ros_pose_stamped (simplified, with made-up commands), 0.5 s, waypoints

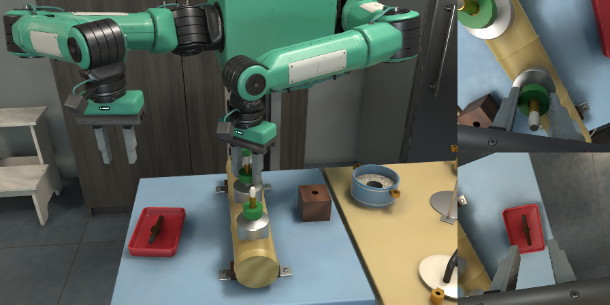R 540 -474 228, 0 1 -100, -34 -94 -1, 36. L 537 -228 137, 0 0 -100, -79 -61 0, 36. Camera 1273 -453 627, -84 21 -49, 27 96 -4
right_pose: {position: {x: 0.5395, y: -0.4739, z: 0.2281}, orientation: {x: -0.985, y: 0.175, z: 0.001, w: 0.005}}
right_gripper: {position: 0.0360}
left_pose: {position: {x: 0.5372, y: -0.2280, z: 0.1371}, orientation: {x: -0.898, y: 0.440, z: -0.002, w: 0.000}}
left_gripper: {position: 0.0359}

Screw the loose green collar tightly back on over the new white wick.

right_pose: {position: {x: 0.5404, y: -0.4734, z: 0.2281}, orientation: {x: -0.985, y: 0.175, z: 0.003, w: 0.006}}
left_pose: {position: {x: 0.5369, y: -0.2275, z: 0.1365}, orientation: {x: -0.891, y: 0.454, z: -0.001, w: 0.000}}
left_gripper: {position: 0.0489}
